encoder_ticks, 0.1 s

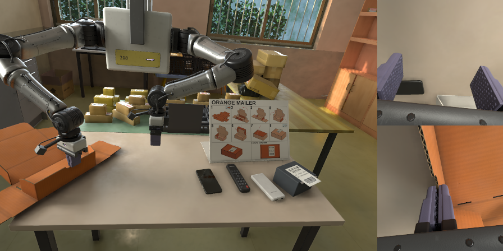R joints 83 35 -118 98 78 -60 -80, 496 -186 894, 1 -2 -100, -54 -84 1, 2. L joints 88 31 -118 121 72 -67 3, 386 108 954, 0 0 -100, -100 2 0, 94. Torso joints 434. Base. Camera 1216 137 1436, -88 11 -45, 7 99 9
2996,2445,702,3157,2938,1367,1142,2,3047,2405,711,3423,2871,1291,2079,94,434,0,0,2048

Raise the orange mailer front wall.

2980,2399,726,3127,2935,1352,1268,0,3045,2406,710,3429,2868,1290,2084,94,433,0,0,2048
